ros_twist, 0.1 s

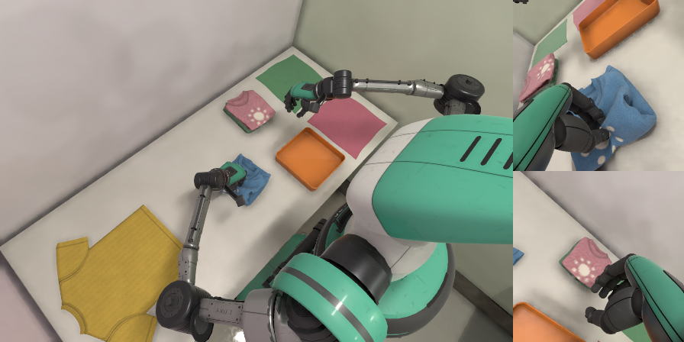R 446 -271 194, 0 -1 -100, 100 8 0, 21, tips 15 28 125, 21 64 125, 4 64 125, -13 65 122, -28 67 109. L 430 13 34, 0 -2 -100, -10 100 -2, 0, tips 15 -39 125, 21 -56 126, 5 -52 126, -12 -48 122, -27 -50 109. Base. Camera 140 344 992, 26 -39 -88, -71 -69 10

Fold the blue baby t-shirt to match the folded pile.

right_twist: {linear: {x: 0.000, y: 0.000, z: 0.000}, angular: {x: 0.00, y: 0.00, z: 0.00}}
right_gripper: {position: 0.021}
right_thumb: {thumb_x: 0.000, thumb_y: 0.000, thumb_z: 0.000}
right_index: {index_x: 0.000, index_y: 0.000, index_z: 0.000}
right_middle: {middle_x: 0.000, middle_y: 0.000, middle_z: 0.000}
right_ring: {ring_x: 0.000, ring_y: 0.000, ring_z: 0.000}
right_little: {little_x: 0.000, little_y: 0.000, little_z: 0.000}
left_twist: {linear: {x: 0.002, y: -0.013, z: 0.124}, angular: {x: -0.16, y: -0.01, z: -0.01}}
left_gripper: {position: 0.000}
left_thumb: {thumb_x: 0.000, thumb_y: 0.000, thumb_z: 0.000}
left_index: {index_x: 0.000, index_y: 0.000, index_z: 0.000}
left_middle: {middle_x: 0.000, middle_y: 0.000, middle_z: 0.000}
left_ring: {ring_x: 0.000, ring_y: 0.000, ring_z: 0.000}
left_little: {little_x: 0.000, little_y: 0.000, little_z: 0.000}
cmd_vel: {linear: {x: 0.000, y: 0.000}, angular: {z: 0.00}}
